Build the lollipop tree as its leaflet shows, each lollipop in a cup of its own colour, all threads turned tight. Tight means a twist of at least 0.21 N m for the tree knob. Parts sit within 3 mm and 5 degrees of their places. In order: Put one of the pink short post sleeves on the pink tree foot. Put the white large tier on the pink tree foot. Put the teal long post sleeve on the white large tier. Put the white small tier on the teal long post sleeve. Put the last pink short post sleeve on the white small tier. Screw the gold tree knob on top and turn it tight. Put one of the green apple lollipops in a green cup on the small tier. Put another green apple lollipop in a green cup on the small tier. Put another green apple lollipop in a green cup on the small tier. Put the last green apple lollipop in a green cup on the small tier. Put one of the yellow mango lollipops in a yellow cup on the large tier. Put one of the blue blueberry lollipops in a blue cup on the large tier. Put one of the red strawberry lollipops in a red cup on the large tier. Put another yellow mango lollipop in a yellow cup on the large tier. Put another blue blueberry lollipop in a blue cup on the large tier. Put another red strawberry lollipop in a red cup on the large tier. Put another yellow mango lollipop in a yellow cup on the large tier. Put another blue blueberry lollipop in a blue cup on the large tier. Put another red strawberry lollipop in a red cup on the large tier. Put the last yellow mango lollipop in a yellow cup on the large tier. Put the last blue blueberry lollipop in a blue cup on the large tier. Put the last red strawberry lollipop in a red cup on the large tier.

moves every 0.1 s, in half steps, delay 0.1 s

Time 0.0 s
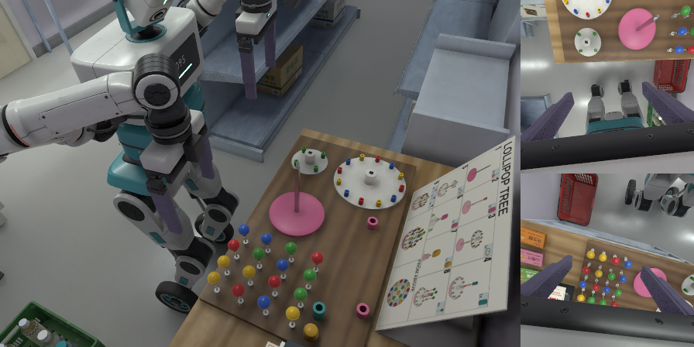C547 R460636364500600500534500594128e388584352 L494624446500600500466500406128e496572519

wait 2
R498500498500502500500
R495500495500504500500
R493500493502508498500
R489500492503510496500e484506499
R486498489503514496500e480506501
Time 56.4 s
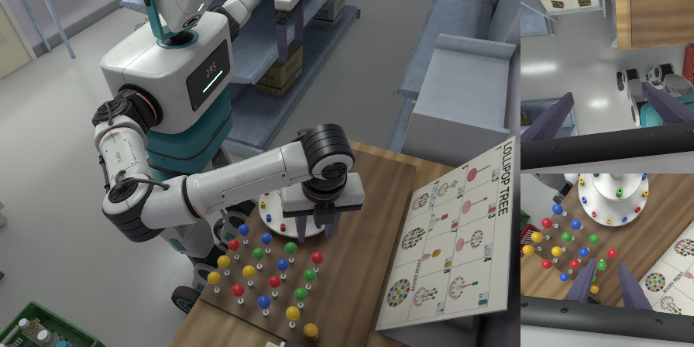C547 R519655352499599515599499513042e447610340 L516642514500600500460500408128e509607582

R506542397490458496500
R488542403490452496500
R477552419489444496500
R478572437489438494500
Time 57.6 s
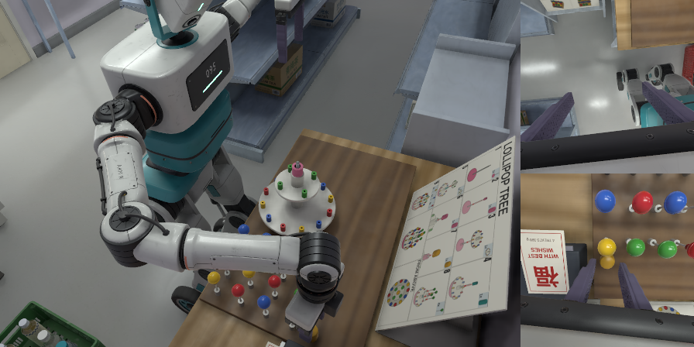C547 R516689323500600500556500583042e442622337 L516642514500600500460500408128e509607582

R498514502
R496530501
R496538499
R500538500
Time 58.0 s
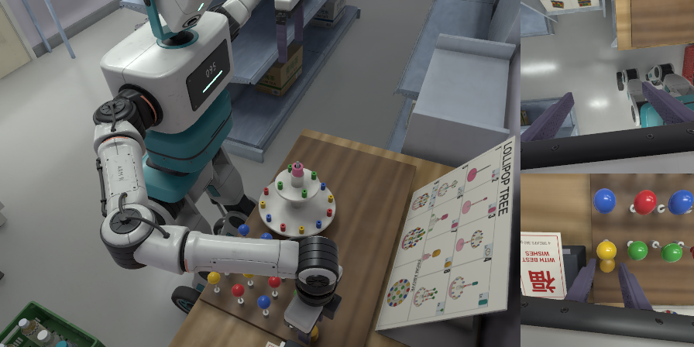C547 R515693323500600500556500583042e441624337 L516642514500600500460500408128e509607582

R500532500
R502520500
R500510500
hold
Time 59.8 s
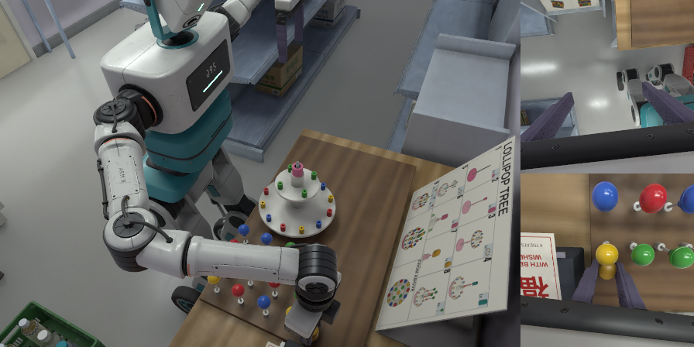C547 R515698323500600500555500583031e441626337 L516642514500600500460500408128e509607582

R505412507500480500500
R514408525500474500500
R523416543500472502500
R532434562500476502500
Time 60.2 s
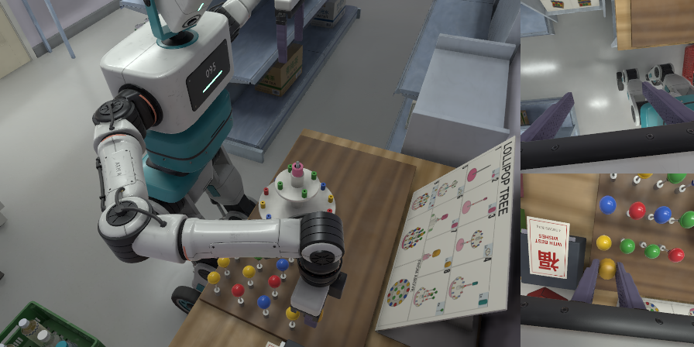C547 R518678327501600500541500591031e442619337 L516642514500600500460500408128e509607582

R533450577502480500500
R520458585502482500500
R507458590500486500500
R496458593500484500500e511478508
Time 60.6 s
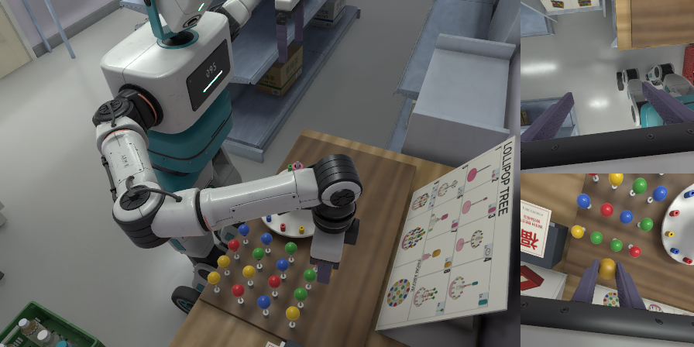C547 R523666344500600500526500597031e449614340 L516643514500600500460500408128e509607582

R493458590502480500500e510474510
R489458589502474500500
R486458591502468502500
R484456591502468502500
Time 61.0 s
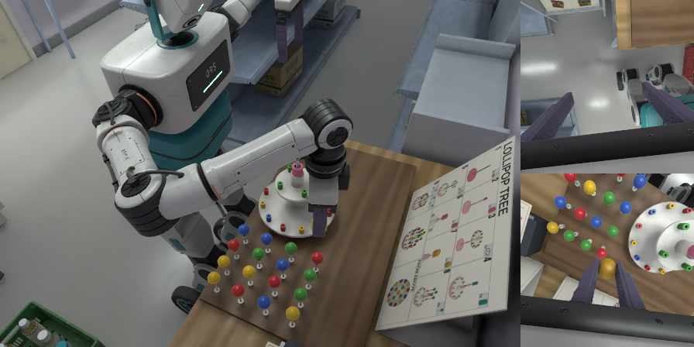C547 R521657365501600499509501600031e451609342 L516643514500600500460500408128e509607582

R482458592502470500500
R480458592502472500500e515458521
R480456590502474500500e516450527
R481458586500476500500
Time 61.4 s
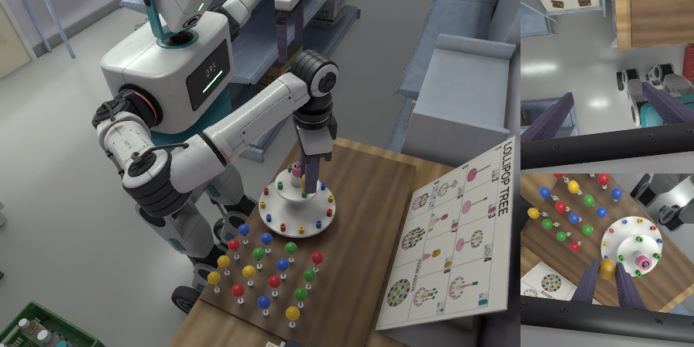C547 R518648383500600500488500599031e456603347 L516642514500600500460500408128e509607582

R482466580500478500500
R485486560502480502500
R492508537502484500500
R495526517502490500500
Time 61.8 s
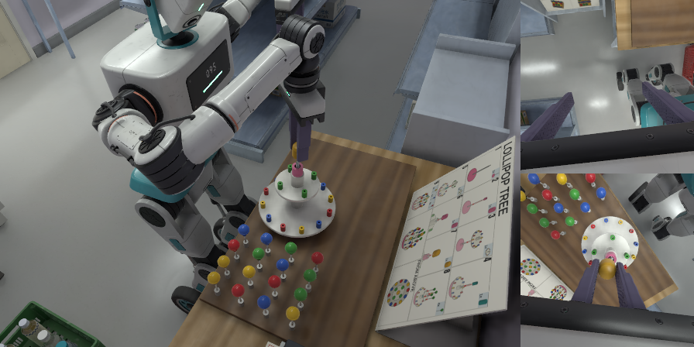C547 R514642401500600500469500595031e460597352 L516642514500600500460500408128e509607582

R499530504
R500520500
R500506500500498500500
hold
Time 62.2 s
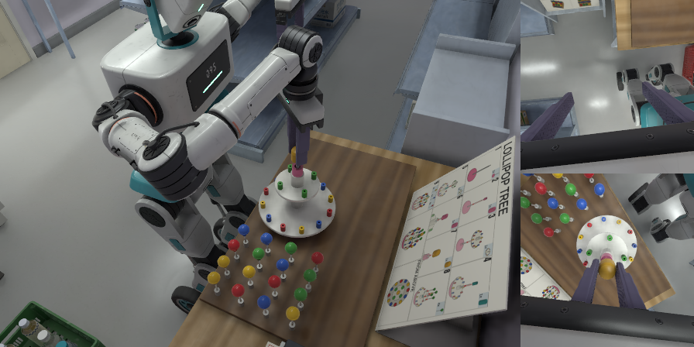C547 R513647402500600500466500594031e461599352 L516642514500600500460500408128e509607582

hold
R500506498
R498510498
hold
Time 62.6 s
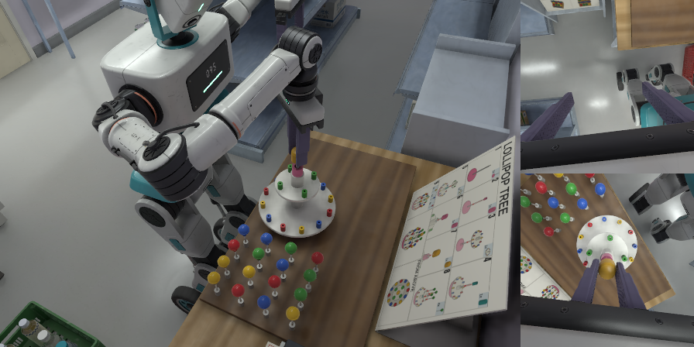C547 R513648402500600500466500594031e461600352 L516642514500600500460500408128e509607582

R500502498
R500508500
R500514500
R500516500
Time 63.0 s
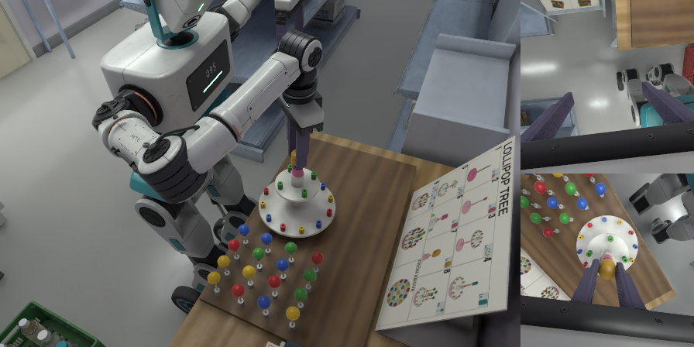C547 R513649402500600500466500594031e461600351 L516642514500600500460500408128e509607582

R500514500500506500500
R500508500500538500500e496492499
R500504500500574500500e494484501
R500504500500598500500 L500500500
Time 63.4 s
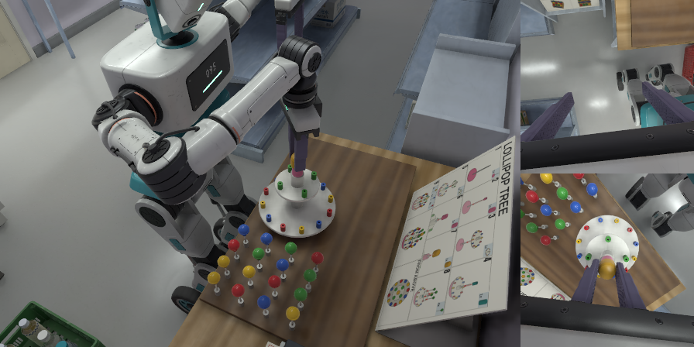C547 R513651402500600500478500598031e461601351 L516642514500600500460500408128e509607582

R500504500500610500500
R500504498500614500500e491480503
R500504498500616500500
R500504498500616500500
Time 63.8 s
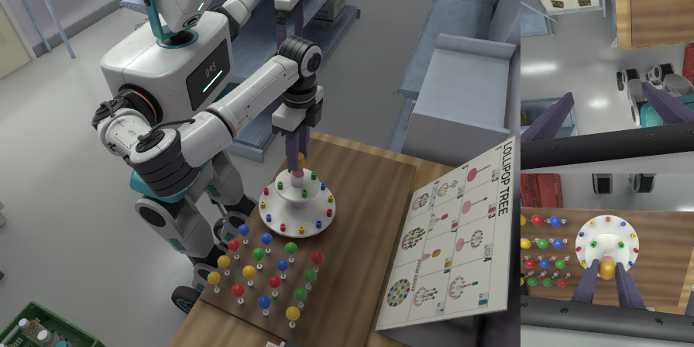C547 R513651402500600500564500577031e459597351 L516642515500600500460500408128e509607582

R500504498500616500500e491478505
R498504498500618500500
R498504498500618500500
R498504498500616502500e491478507
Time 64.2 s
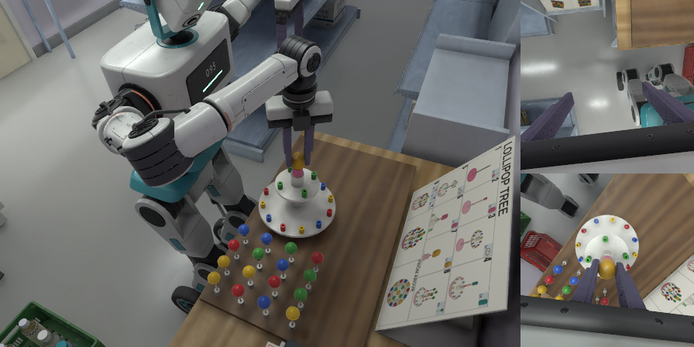C547 R514651402500600500600500498031e457592352 L516642515500600500460500408128e509607582

R498504498500616502500
R498504498500616500500
R496504497500616502500e488474510
R496504497500616502500
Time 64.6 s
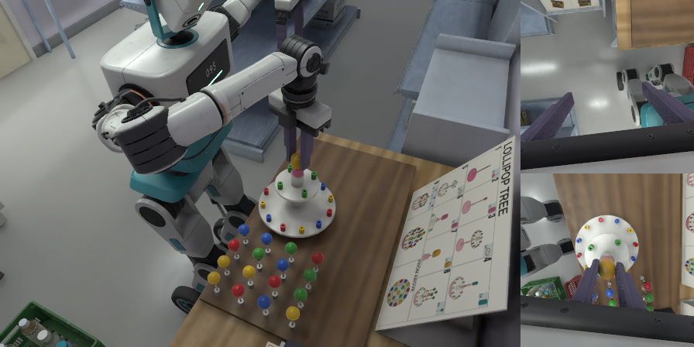C547 R514651402500600500570500428031e456587354 L516642514500600500460500408128e509607582

R496504497500616502500
R496504499500616502500e489472514
R496504499500616500500
R496504499502616500500
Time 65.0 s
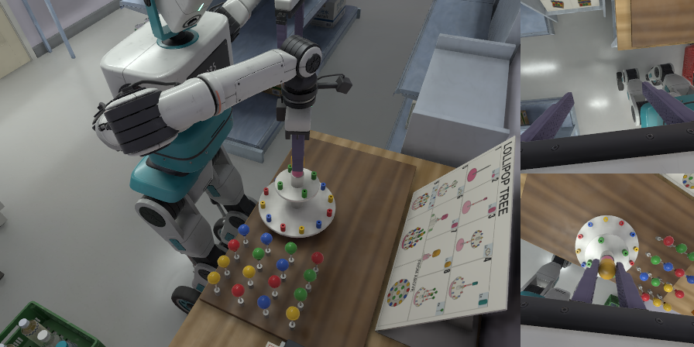C547 R514651402500600500488500401031e453581357 L516642514500600500460500408128e509607582

R496504499502616502500e489470518
R496504501502616502500
R498504502500618500500
R498504502500618502500
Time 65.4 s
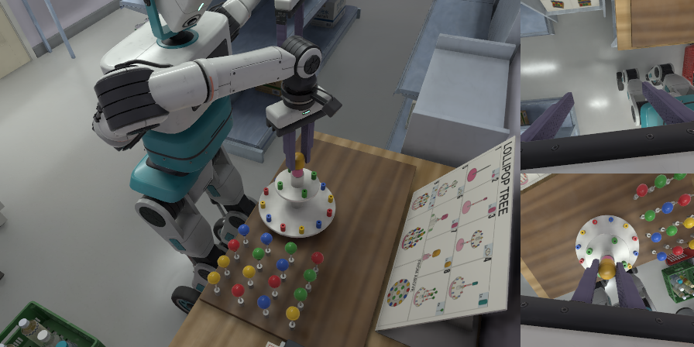C547 R514651402500600500415500447031e451575361 L516642514500600500460500408128e509607582

R498504502500614502500
R498504502500602500500e489470531
R498504502500586500500
R500504502500552502500
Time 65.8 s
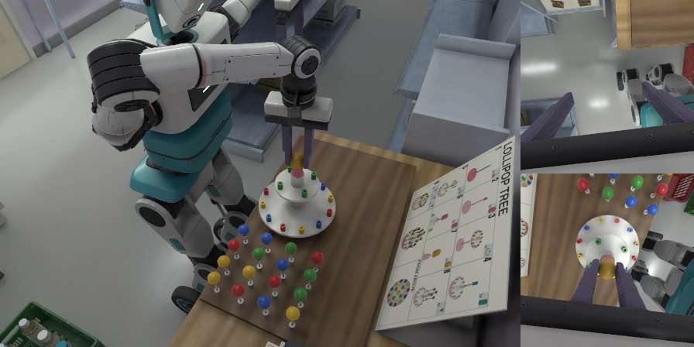C547 R513652402500600500407500537031e448568367 L516642514500600500460500408128e509607582

hold
hold
R500504500500500500510
R500504500500500500508
hold
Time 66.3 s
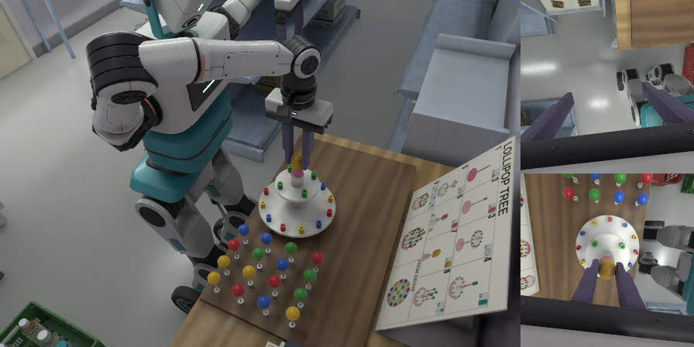C547 R513652402500600500414500551031e448566369 L516642514500600500460500408128e509607582

hold
R500500502500492500500
R500498502500462500500
R500500500500428500500
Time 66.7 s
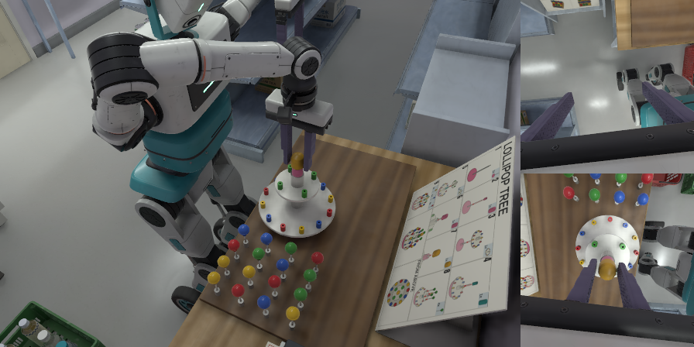C547 R513652402500600500413500549039e448567369 L516642514500600500460500408128e509607582

R500500498500404500500
R500500500500390500500
R500500500500386500500e510528475
R500500500500384500500
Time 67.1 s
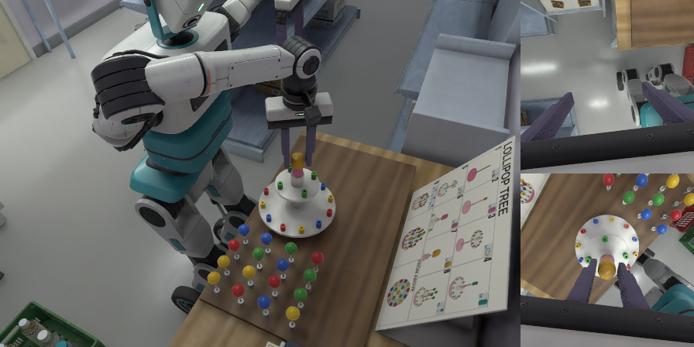C547 R513652402500600500400500493039e450573363 L516642514500600500460500408128e509607582

R500500500500384500500
R500502500500384500500
R500500500500384500500e509526483
R500500500500384500500
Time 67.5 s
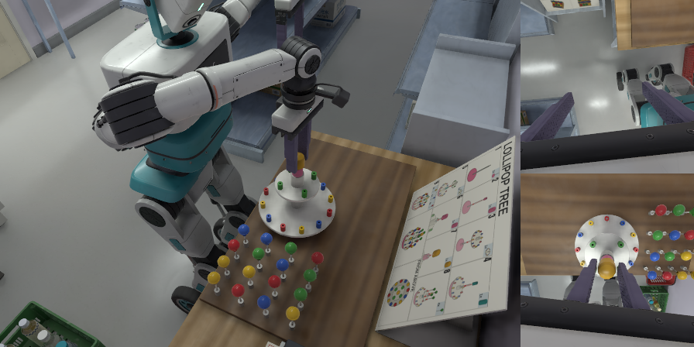C547 R513652402500600500453500412039e453579358 L516642514500600500460500408128e509607582

R500500500502386500500
R500502500502386500500e508524487
R500500500500384500500
R500500500500384500500
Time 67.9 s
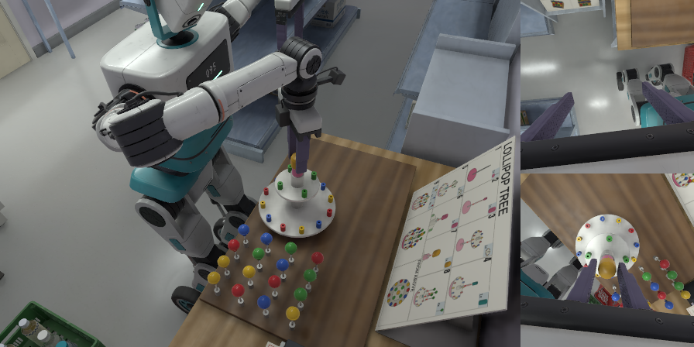C547 R513652402500600500528500404039e455585355 L516642514500600500460500408128e509607582

R500502500500384500500
R500500500500384500500e505520493
R500500500500384500500
R500500500500384500500
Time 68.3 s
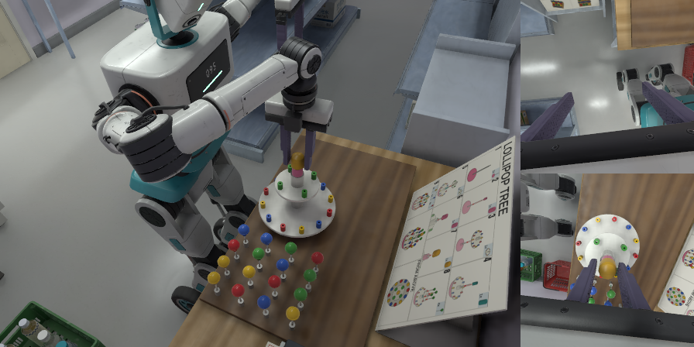C547 R513652402500600500596500473039e457591353 L516642514500600500460500408128e509607582

R500500500500386500500e507520493
R500500500500386500500
R500500500500384500500
R500502500500384500500e507518497
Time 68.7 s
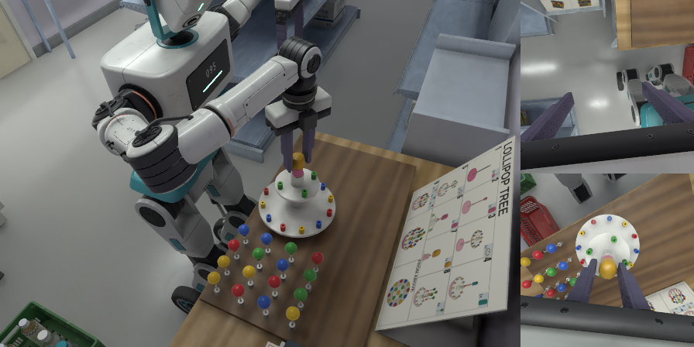C547 R513652402500600500582500557039e458596351 L516642514500600500460500408128e509607582

R500502500500384500500
R500500500500386500500
R500500500500396500500
R500500500500414500485e506508501
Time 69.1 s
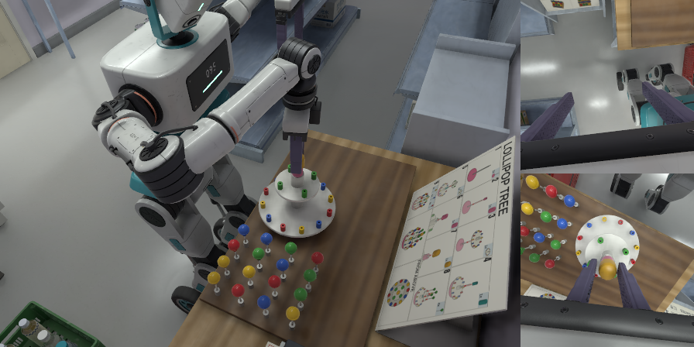C547 R513652402500600500518500598039e460600351 L516642514500600500460500408128e509607582

R500500500500450500500
hold
R500500500498498500500
R500500500500506500500
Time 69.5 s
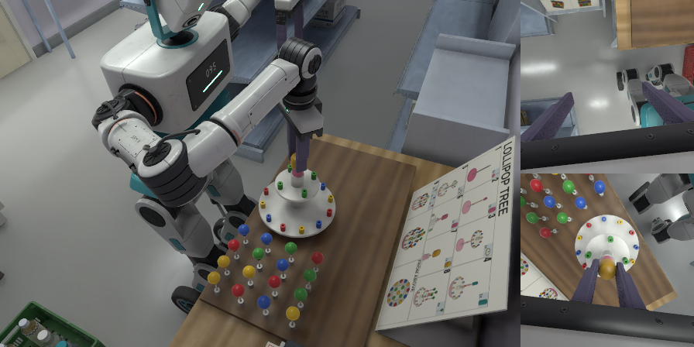C547 R513652402500600501466499594031e461602350 L516642514500600500460500408128e509607582

R500500500500538500492
R500500500500574500500
R500500500500596500500
R500500500500610500500e491478503
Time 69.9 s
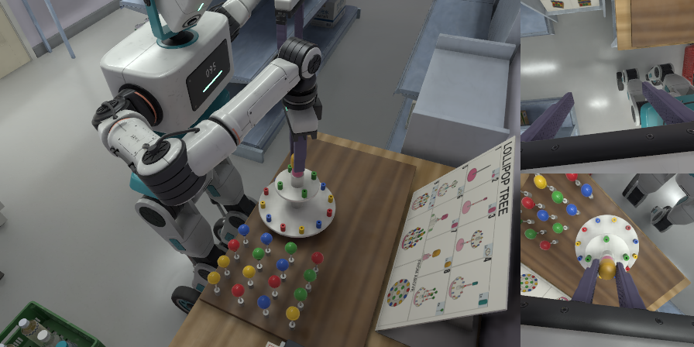C547 R513652402500600500495500600031e460601351 L516642514500600500460500408128e509607582

R500500498500616500500
R500500498500616502500
R500500498500616502500e491478505
R500500498500616500500
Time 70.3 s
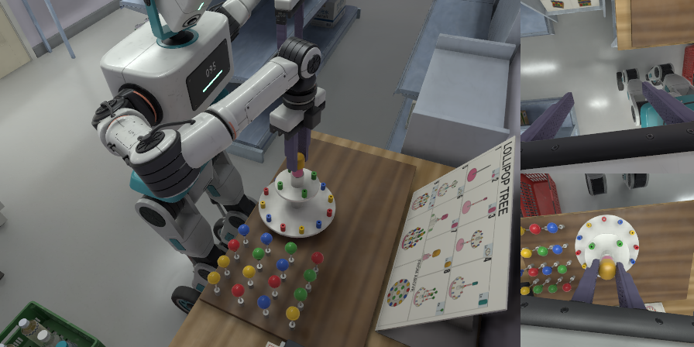C547 R513652402500600500564500576031e459597351 L516642515500600500460500408128e509607582

R498500498500616502500
R498500498500616502500e491476507
R498500498500616502500
R498500498500616502500
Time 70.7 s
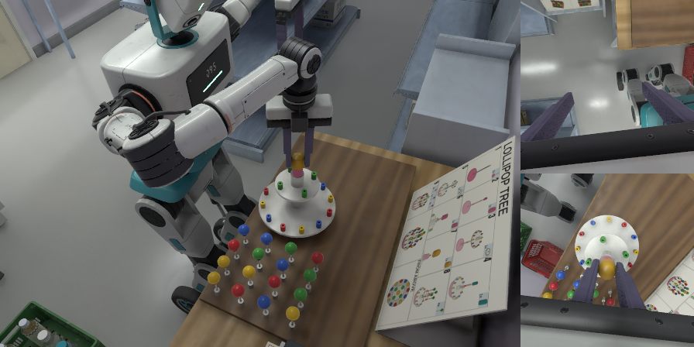C547 R514652402500600500599500487030e457591352 L516642514500600500460500408128e509607582

R498500498500616502500e490474510
R496500497500616502500
R496500497500616502500
R496500499500616502500e492474513
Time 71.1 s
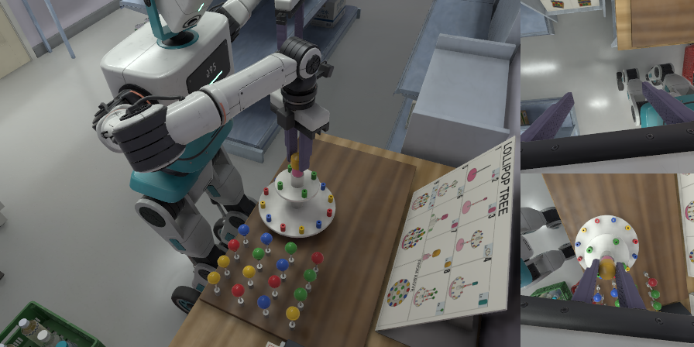C547 R514652402501600500561500421030e455586354 L516642514500600500460500408128e509607582

R496500499502616502500
R496500499502614502500
R496500499502614502500e489470516
R496500499500616500500
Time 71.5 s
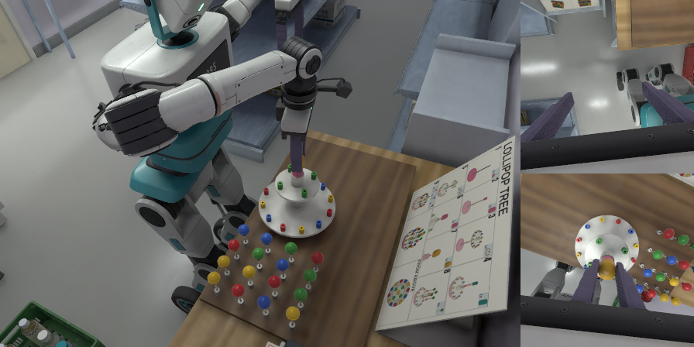C547 R514652402500600500466500406031e453581357 L516642514500600500460500408128e509607582

R498500500500616500500
R498500502500616500500
R498500502500616500500e489466529
R498500502500614500500
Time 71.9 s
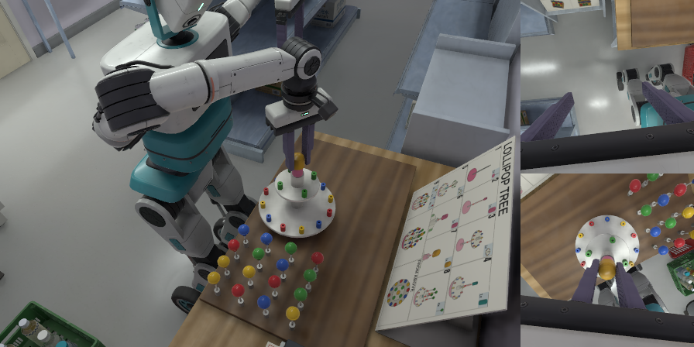C547 R514652402500600500405500468030e451574362 L516642514500600500460500408128e509607582

R498500502500604500500
R498500500500586500500
R500500500500550500500
hold
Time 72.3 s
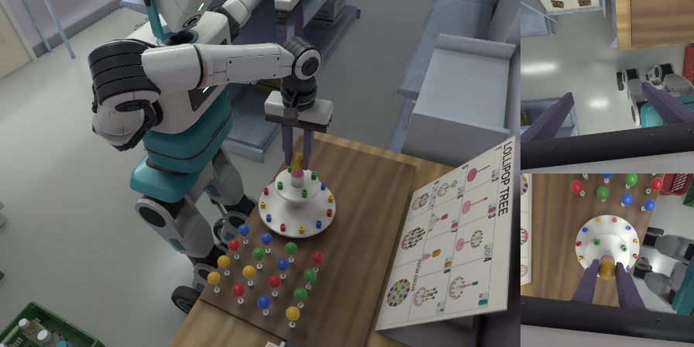C547 R513652402500600500410500544030e448568367 L516642514500600500460500408128e509607582

R500500500500502500500
hold
R500500500500500500510
R500500500500500500509
hold
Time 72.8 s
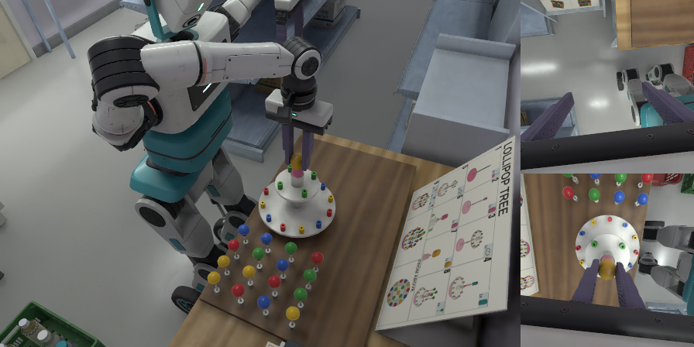C547 R513652402500600500414500550030e448567368 L516642514500600500460500408128e509607582

hold
hold
hold
R500500500500494500500
R500500500500462500500
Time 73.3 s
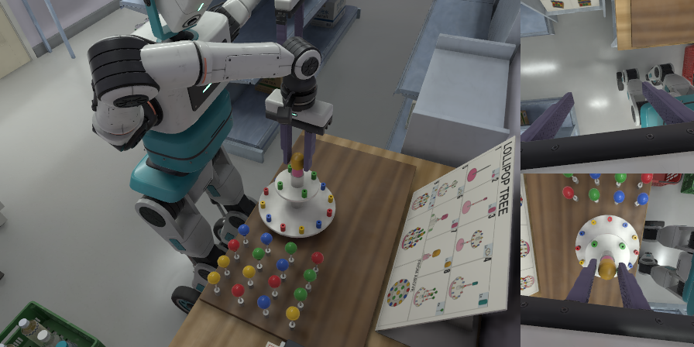C547 R513652402500600500414500550039e448567368 L516642514500600500460500408128e509607582

R500500500500428500500
R500500500500404500500e508524477
R500500500500390500500
R500500500500386500500
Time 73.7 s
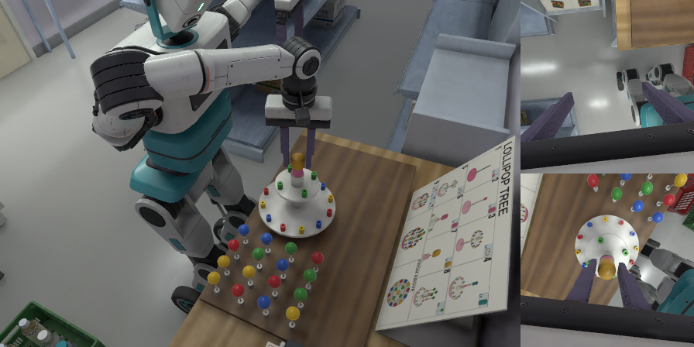C547 R513652402500600500400500504040e450571364 L516642514500600500460500408128e509607582

R500502500500384500500
R500502500500384500500e509528481
R500500500500384500500
R500500500500384500500
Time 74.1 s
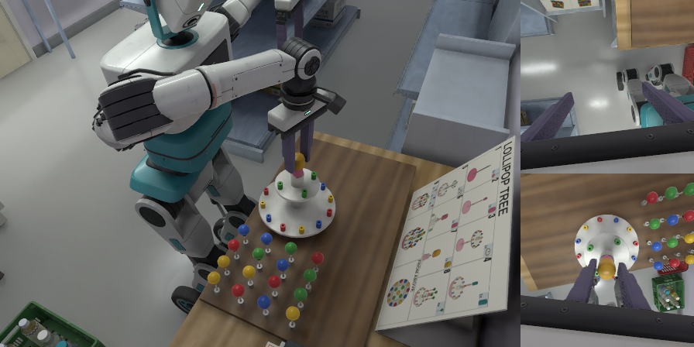C547 R513652402500600500434500425040e452578359 L516642514500600500460500408128e509607582

R500500500500386500500e509526483
R500500500502386500500
R500500502500384500500
R500502500500384500500e508522491
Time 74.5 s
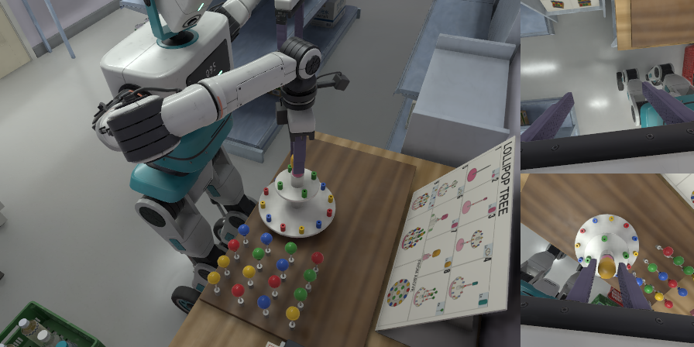C547 R513652402500600500506500400040e454584355 L516642514500600500460500408128e509607582

R500500500500384500500
R500500500500384500500
R500500500500384500500
R500500500500384500500e507518493
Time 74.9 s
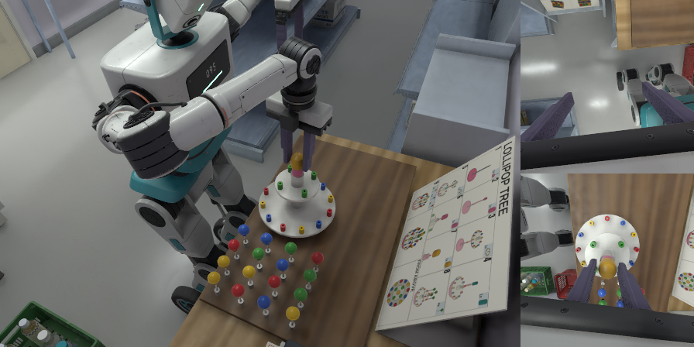C547 R513652402500600500582500443040e456590353 L516642514500600500460500408128e509607582

R500500500500384500500
R500500502500384500500
R500502500500386500500e509520497
R500500500500386500500
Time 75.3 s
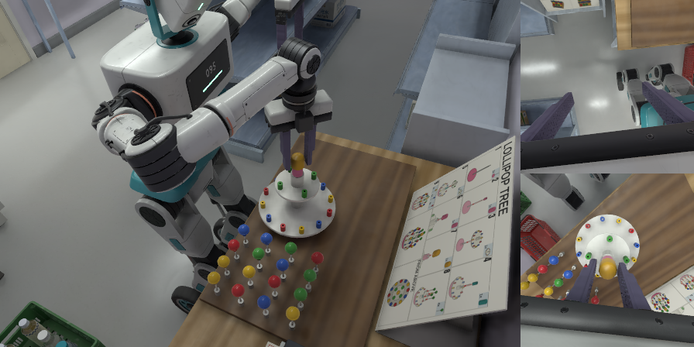C547 R513652402500600500596500528040e458595351 L516642514500600500460500408128e509607582

R500500500500384500500
R500500500500384500500e509518497
R500500500500386500500
R500500500500396500500
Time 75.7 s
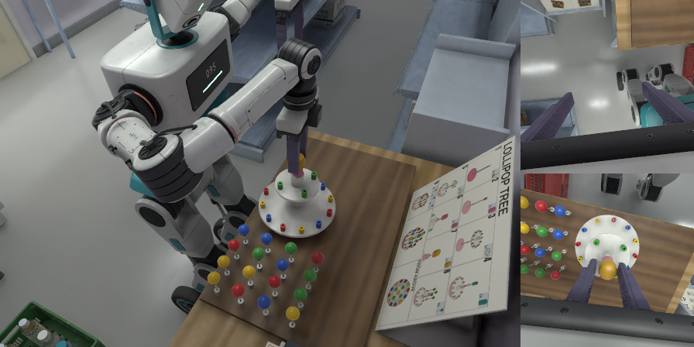C547 R513652402500600500528500596040e460599351 L516642514500600500460500408128e509607582

R500502500498414500484
R500500500498450500500e502504500
R500500500500484500500
hold
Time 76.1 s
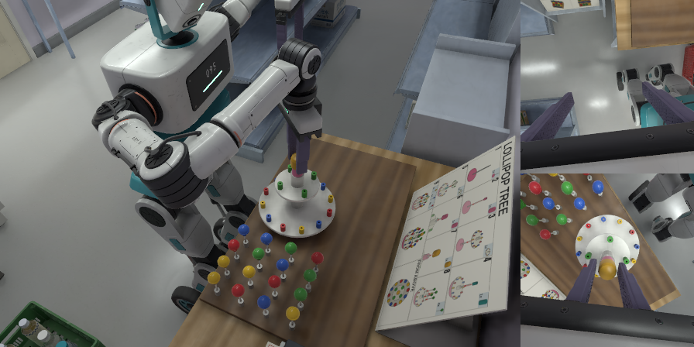C547 R513652402500600500469500595039e461602350 L516642514500600500460500408128e509607582

R500500500500506500500
R500500500500538500500
R500500500500574500492
R500500500500598500500e493480503
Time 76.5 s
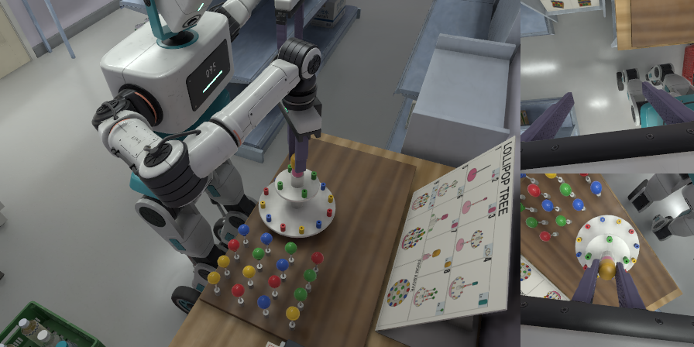C547 R513652402500600500478500598030e461602350 L516642514500600500460500408128e509607582

R500500500500610500500
R500500498500614500500
R500500498500614500500e489478502
R500500498500616500500
